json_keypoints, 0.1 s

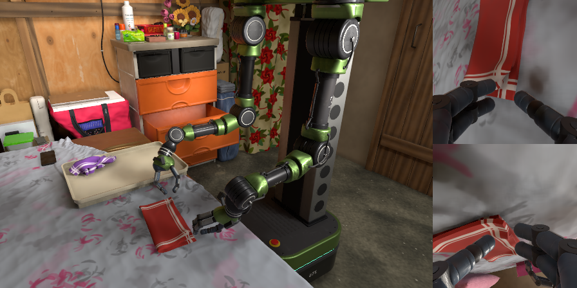R 522 -114 517, 10 69 -72, -95 27 13, 20, tips 0 -19 145, 12 18 147, -12 18 147. L 524 161 513, 59 -50 -63, -74 -2 -67, 20, tips 0 19 145, 12 -18 146, -12 -18 146. Base. Camera 877 875 1192, -46 -79 -41, -86 51 0
{"right": {"points": [510.1, -196.8, 603.9, 541.3, -120.0, 514.8, 502.7, -109.0, 519.9], "thumb": [0.0, -19.5, 145.4], "index": [11.5, 18.4, 146.8], "middle": [-11.5, 17.9, 146.6]}, "left": {"points": [453.5, 221.6, 589.1, 509.2, 160.6, 499.8, 538.7, 161.5, 526.5], "thumb": [0.0, 18.9, 145.4], "index": [11.5, -18.3, 146.5], "middle": [-11.5, -17.9, 146.3]}, "base": [0.0, 0.0, 0.000]}

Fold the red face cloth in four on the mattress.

{"right": {"points": [505.7, -211.7, 623.4, 536.5, -132.2, 536.6, 498.5, -120.1, 543.5], "thumb": [0.0, -19.9, 145.9], "index": [11.5, 18.2, 146.9], "middle": [-11.5, 18.0, 147.4]}, "left": {"points": [439.9, 237.6, 609.5, 495.4, 176.6, 520.0, 525.3, 177.5, 547.1], "thumb": [0.0, 18.8, 145.4], "index": [11.5, -18.5, 146.6], "middle": [-11.5, -17.9, 146.2]}, "base": [0.0, -0.2, 0.000]}
